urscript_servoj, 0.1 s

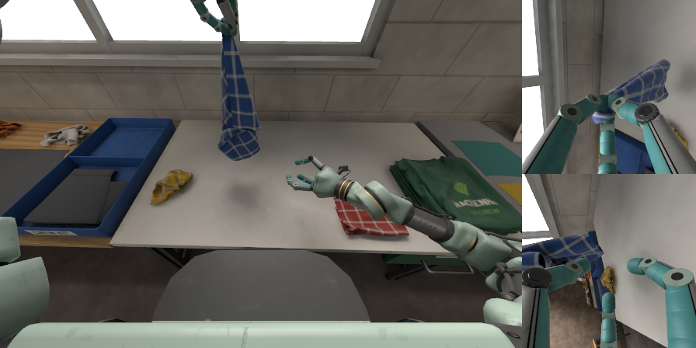R joints 35 57 -54 131 -164 38 57, 494 -122 990, 68 65 -34, -56 16 -82, 50, tips 0 -33 147, 29 16 146, -29 16 146. L joints 123 24 -83 82 123 -100 121, 599 66 1355, 60 -24 -76, -74 -53 -42, 0, tips 0 5 148, 4 -4 148, -8 -7 149. Torso joints 398. Base. Head 0 49. Camera 104 -1 1430, 66 0 -75, 0 -100 0
servoj([0.6054, 0.9935, -0.9437, 2.2893, -2.8677, 0.6713, 0.9938]) # right
rq_move(165) # right
set_thumb([0.000, -0.033, 0.147]) # right
set_index([0.029, 0.016, 0.146]) # right
set_middle([-0.029, 0.016, 0.146]) # right
servoj([2.1501, 0.4261, -1.4402, 1.4363, 2.1437, -1.7442, 2.1114]) # left
rq_move(255) # left
set_thumb([0.000, 0.005, 0.148]) # left
set_index([0.004, -0.004, 0.148]) # left
set_middle([-0.008, -0.007, 0.149]) # left
set_torso([0.398])
set_base([0.000, 0.000, 0.0000])
set_head([-0.0001, 0.8490])

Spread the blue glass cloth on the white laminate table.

servoj([0.6141, 1.0017, -0.9481, 2.2747, -2.8078, 0.6354, 0.9590]) # right
set_thumb([0.000, -0.034, 0.147]) # right
servoj([2.1433, 0.4212, -1.4255, 1.4303, 2.1509, -1.7691, 2.0204]) # left
rq_move(204) # left
set_thumb([0.000, -0.019, 0.133]) # left
set_index([-0.022, 0.013, 0.126]) # left
set_middle([0.021, 0.012, 0.127]) # left
